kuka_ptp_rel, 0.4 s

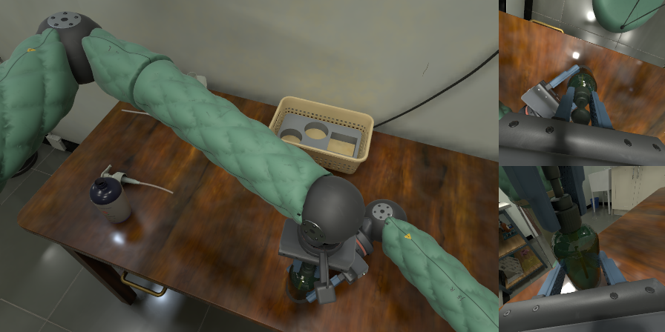R joints 68 34 -89 95 -39 93 -101, 586 -29 50, -89 35 -31, 37 93 0, 56. L joints 90 29 -96 122 87 -85 -66, 585 -29 134, 0 -1 -100, -35 94 0, 27. Torso joints 595. Base. Camera 346 -75 722, 49 36 -79, 60 -80 0

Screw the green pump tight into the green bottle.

R: PTP_REL {A1 0.05, A2 0.02, A3 0.05, A4 -0.14, A5 -0.03, A6 0.10, A7 -0.09}
R: GRIP(67.1)
L: PTP_REL {A1 0.06, A2 0.10, A3 0.13, A4 0.09, A5 0.06, A6 0.06, A7 -0.12}
L: GRIP(37.8)
